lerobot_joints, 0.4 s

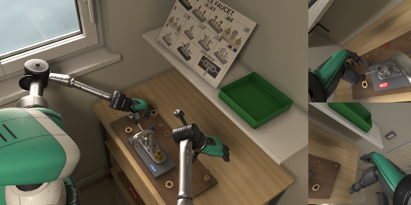R joints 101 17 -87 84 -117 82 -112, 570 27 327, 0 0 -100, 100 0 0, 96, tips 15 -12 123, 21 106 124, 4 106 125, -13 107 122, -28 104 102. L joints 80 92 -93 123 42 -59 74, 436 403 157, 3 2 -100, -90 -43 -4, 37, tips 15 -21 125, 24 -73 125, 6 -72 125, -10 -41 63, -22 -40 56. Torso joints 302. Base. Camera 195 -479 1237, 22 65 -73, 95 -31 2
{"right_j1.pos": 101.4, "right_j2.pos": 17.1, "right_j3.pos": -86.5, "right_j4.pos": 84.2, "right_j5.pos": -117.4, "right_j6.pos": 81.9, "right_j7.pos": -111.8, "right_grip.pos": 100, "right_thumb_x.pos": 14.9, "right_thumb_y.pos": -12.0, "right_thumb_z.pos": 123.1, "right_index_x.pos": 21.1, "right_index_y.pos": 105.6, "right_index_z.pos": 124.2, "right_middle_x.pos": 3.9, "right_middle_y.pos": 106.3, "right_middle_z.pos": 125.3, "right_ring_x.pos": -12.5, "right_ring_y.pos": 106.7, "right_ring_z.pos": 121.6, "right_little_x.pos": -28.2, "right_little_y.pos": 104.4, "right_little_z.pos": 102.2, "left_j1.pos": 79.8, "left_j2.pos": 91.8, "left_j3.pos": -93.4, "left_j4.pos": 123.4, "left_j5.pos": 41.6, "left_j6.pos": -59.0, "left_j7.pos": 73.7, "left_grip.pos": 39, "left_thumb_x.pos": 15.0, "left_thumb_y.pos": -20.6, "left_thumb_z.pos": 124.5, "left_index_x.pos": 23.9, "left_index_y.pos": -72.8, "left_index_z.pos": 125.3, "left_middle_x.pos": 6.1, "left_middle_y.pos": -72.5, "left_middle_z.pos": 125.3, "left_ring_x.pos": -10.3, "left_ring_y.pos": -41.2, "left_ring_z.pos": 63.2, "left_little_x.pos": -22.1, "left_little_y.pos": -39.6, "left_little_z.pos": 56.2, "t1.pos": 302.2, "forward.pos": 0.0, "left.pos": 0.0, "turn_left.pos": 0.0}

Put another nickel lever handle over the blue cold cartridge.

{"right_j1.pos": 101.3, "right_j2.pos": 17.1, "right_j3.pos": -86.6, "right_j4.pos": 84.2, "right_j5.pos": -117.5, "right_j6.pos": 81.8, "right_j7.pos": -111.7, "right_grip.pos": 100, "right_thumb_x.pos": 14.9, "right_thumb_y.pos": -12.0, "right_thumb_z.pos": 123.1, "right_index_x.pos": 21.1, "right_index_y.pos": 105.6, "right_index_z.pos": 124.2, "right_middle_x.pos": 3.9, "right_middle_y.pos": 106.3, "right_middle_z.pos": 125.3, "right_ring_x.pos": -12.6, "right_ring_y.pos": 106.7, "right_ring_z.pos": 121.6, "right_little_x.pos": -28.2, "right_little_y.pos": 104.3, "right_little_z.pos": 102.2, "left_j1.pos": 80.7, "left_j2.pos": 85.2, "left_j3.pos": -93.6, "left_j4.pos": 114.9, "left_j5.pos": 43.0, "left_j6.pos": -80.5, "left_j7.pos": 100.9, "left_grip.pos": 39, "left_thumb_x.pos": 15.3, "left_thumb_y.pos": -20.7, "left_thumb_z.pos": 124.6, "left_index_x.pos": 23.8, "left_index_y.pos": -73.1, "left_index_z.pos": 125.3, "left_middle_x.pos": 6.7, "left_middle_y.pos": -72.7, "left_middle_z.pos": 125.3, "left_ring_x.pos": -10.3, "left_ring_y.pos": -40.5, "left_ring_z.pos": 65.8, "left_little_x.pos": -20.9, "left_little_y.pos": -39.6, "left_little_z.pos": 58.9, "t1.pos": 302.8, "forward.pos": 0.0, "left.pos": 0.0, "turn_left.pos": 0.0}
